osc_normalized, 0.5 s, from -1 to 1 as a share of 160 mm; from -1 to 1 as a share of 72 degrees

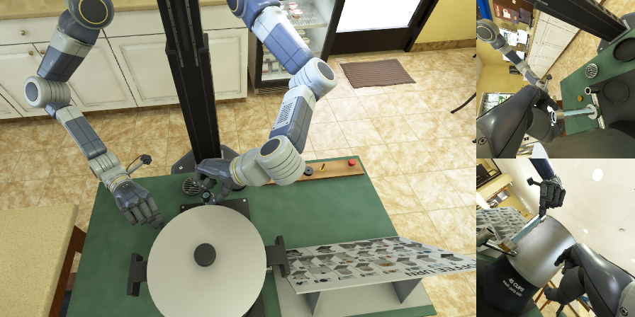R 569 -82 185, 68 41 -61, 39 50 77, 30, tips 15 15 124, 15 78 125, 7 44 74, -10 40 66, -21 39 59. L 543 58 272, 30 -48 -82, 85 52 0, 16, tips 14 -25 124, 15 -70 125, 7 -43 69, -10 -40 61, -21 -40 55. Base. Camera 830 113 807, -59 4 -81, 10 100 -2

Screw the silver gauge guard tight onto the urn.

[-0.003, 0.004, 0.002, 0.000, 0.000, 0.000, 0.37, 0.000, 0.000, 0.000, 0.000, 0.000, 0.000, 0.000, 0.000, 0.000, 0.000, 0.000, 0.000, 0.000, 0.000, 0.000, -0.016, -0.008, 0.000, 0.004, 0.000, 0.670, 0.65, 0.000, 0.000, 0.000, 0.000, 0.000, 0.000, 0.002, -0.001, 0.019, 0.000, 0.000, 0.000, 0.002, 0.006, 0.023, 0.000, 0.000, 0.000]
